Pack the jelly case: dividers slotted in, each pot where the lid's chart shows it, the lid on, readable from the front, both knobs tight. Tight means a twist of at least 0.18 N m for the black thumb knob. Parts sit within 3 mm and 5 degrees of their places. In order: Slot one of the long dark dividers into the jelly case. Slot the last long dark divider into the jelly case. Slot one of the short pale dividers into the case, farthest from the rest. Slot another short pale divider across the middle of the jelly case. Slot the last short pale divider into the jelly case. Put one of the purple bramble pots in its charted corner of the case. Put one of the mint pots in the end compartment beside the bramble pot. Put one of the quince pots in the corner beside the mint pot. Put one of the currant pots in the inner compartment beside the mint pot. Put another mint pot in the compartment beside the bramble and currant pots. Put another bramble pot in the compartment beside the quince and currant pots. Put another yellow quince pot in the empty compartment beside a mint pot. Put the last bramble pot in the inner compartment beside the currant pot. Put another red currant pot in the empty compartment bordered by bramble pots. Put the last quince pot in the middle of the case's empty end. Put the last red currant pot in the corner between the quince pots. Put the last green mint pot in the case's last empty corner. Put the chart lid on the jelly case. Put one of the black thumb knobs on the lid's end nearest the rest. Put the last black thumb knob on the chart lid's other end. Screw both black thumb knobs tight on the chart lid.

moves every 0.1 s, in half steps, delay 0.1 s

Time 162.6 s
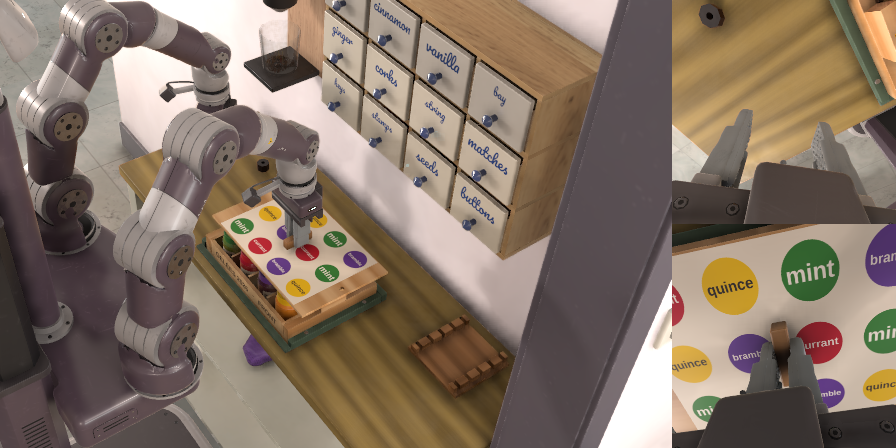C544 R497808560503600501559499419013e462712510 L452807621500600500484500401057e411710582

R479500529
L501498498
R498498501
hold
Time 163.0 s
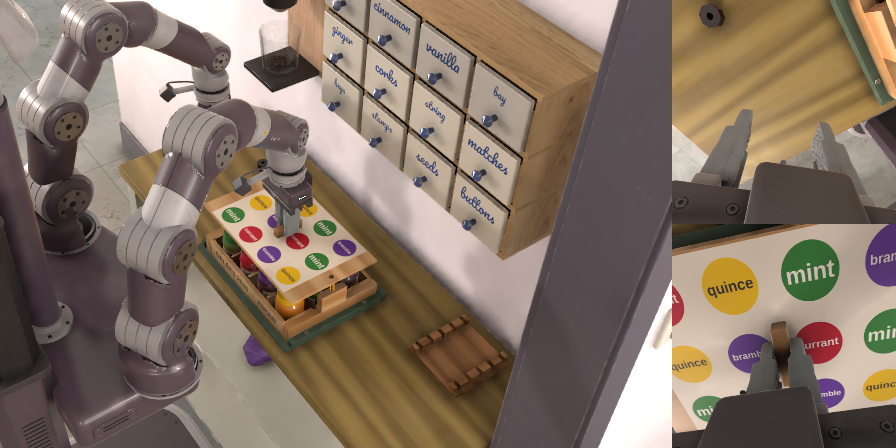C544 R493808566503600501559499419013e462714514 L452807621500600499484499401057e411710582

hold
R502506499
R504518499
R504524501
R502524501
